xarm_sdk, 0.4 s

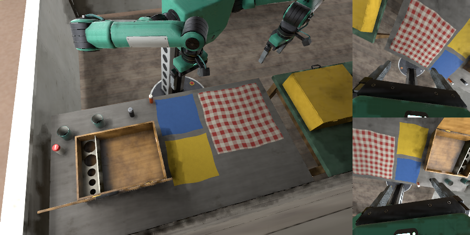R 437 -351 484, 0 0 -100, 0 -100 0, 110. L 487 101 414, 0 0 -100, -1 -100 0, 110. Base. Camera 791 -681 1092, -35 30 -89, 56 83 6
right.set_servo_cartesian([436.7, -351.4, 483.9, -179.9, 0.1, 0.0])
right.set_gripper_position(850)
left.set_servo_cartesian([486.8, 101.3, 414.1, -179.9, 0.1, -0.6])
left.set_gripper_position(850)
base.move(0.0, 0.0, 0.0)

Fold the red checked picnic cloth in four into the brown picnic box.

right.set_servo_cartesian([436.6, -350.7, 484.0, -179.8, 0.1, 0.0])
left.set_servo_cartesian([445.8, 96.4, 342.7, -179.8, 0.2, -6.8])
left.set_gripper_position(346)
base.move(0.0, -0.2, 0.0)
